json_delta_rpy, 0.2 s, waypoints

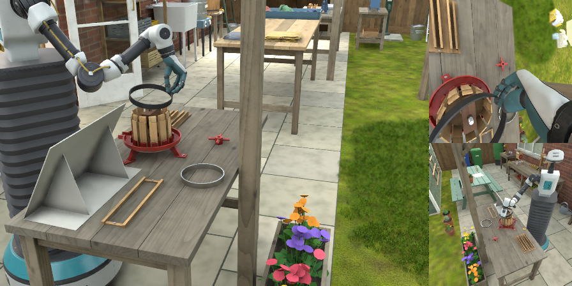R 426 -433 1014, -41 -17 -89, 91 -8 -41, 0, tips 16 38 124, 25 51 124, 6 53 125, -13 49 122, -28 51 109. Base. Camera -335 -1924 1509, 50 77 -40, 84 -55 -1

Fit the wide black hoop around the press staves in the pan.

{"arm": {"position": {"x": -2.0, "y": -0.3, "z": -19.2}, "rotation": {"roll": 0.1, "pitch": 0.4, "yaw": 0.0}, "thumb": {"thumb_x": 0.1, "thumb_y": 28.3, "thumb_z": -13.9}, "index": {"index_x": -5.2, "index_y": -15.4, "index_z": -7.7}, "middle": {"middle_x": -0.4, "middle_y": -9.5, "middle_z": -4.7}, "ring": {"ring_x": 0.0, "ring_y": 0.8, "ring_z": -0.3}, "little": {"little_x": 0.1, "little_y": 0.0, "little_z": 0.0}}, "base": {"forward": 0.2, "left": 0.0, "turn_left": 0.0}}
